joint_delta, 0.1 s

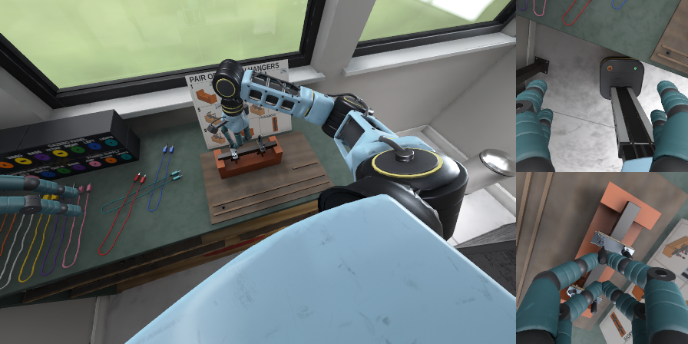R joints 55 47 -53 103 68 -104 37, 477 -224 173, 1 0 -100, 99 16 1, 4, tips 18 -9 130, 19 11 130, -19 5 131, -19 -6 130. L joints 134 58 -105 121 -59 98 -28, 360 199 380, 0 0 -100, 0 -100 0, 112, tips 19 66 131, 19 -66 131, -19 -66 131, -19 66 131. Torso joints 745. Base. Head -36 58. Camera 108 -41 630, 42 -31 -85, -59 -81 0

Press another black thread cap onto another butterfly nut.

R498503502502506498515496t500510495i500483491m500481489r500518490 B500500500
